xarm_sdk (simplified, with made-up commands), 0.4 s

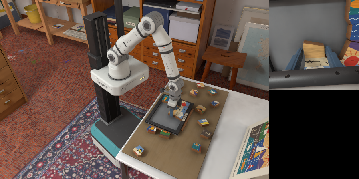R 507 61 44, 0 0 -100, -32 95 0, 55. Base. Camera 1089 -761 1078, -58 50 -65, 68 73 -4
arm.set_servo_cartesian([507.2, 61.2, 43.8, 179.8, 0.1, -161.2])
arm.set_gripper_position(422)
base.move(0.0, 0.0, 0.0)

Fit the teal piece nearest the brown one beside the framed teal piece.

arm.set_servo_cartesian([511.8, 58.8, 70.0, 179.8, 0.0, -162.7])
